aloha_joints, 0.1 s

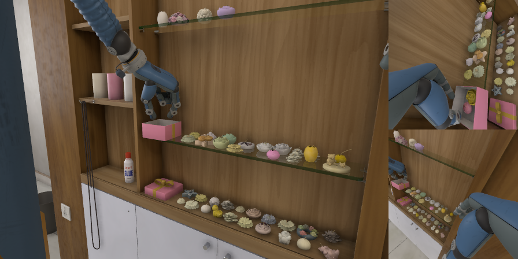R joints 141 58 43 113 104 41 -143, 648 -272 531, -7 25 -97, 97 26 0, 154, tips 26 -17 196, 37 167 198, 7 168 200, -22 168 194. L joints 124 21 0 78 70 -12 -136, 889 467 342, 30 32 -90, -76 65 -3, 22, tips 27 -41 198, 28 -109 199, 11 -70 119, -18 -65 107. Torso joints 421. Camera 116 -226 509, 80 56 -22, 57 -82 0
[2.166, 0.365, 0.003, 1.361, 1.226, -0.210, -2.379, 0.14, 0.027, -0.041, 0.198, 0.028, -0.109, 0.199, 0.011, -0.070, 0.119, -0.018, -0.065, 0.107, 2.468, 1.015, 0.758, 1.975, 1.816, 0.724, -2.497, 1.00, 0.026, -0.017, 0.196, 0.037, 0.167, 0.198, 0.007, 0.168, 0.200, -0.022, 0.168, 0.194, 0.421]

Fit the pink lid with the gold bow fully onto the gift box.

[2.177, 0.382, 0.017, 1.382, 1.229, -0.193, -2.402, 0.15, 0.027, -0.041, 0.198, 0.028, -0.109, 0.199, 0.011, -0.070, 0.120, -0.018, -0.065, 0.106, 2.468, 1.015, 0.758, 1.975, 1.816, 0.724, -2.497, 1.00, 0.026, -0.017, 0.196, 0.037, 0.167, 0.199, 0.007, 0.168, 0.200, -0.022, 0.168, 0.194, 0.421]
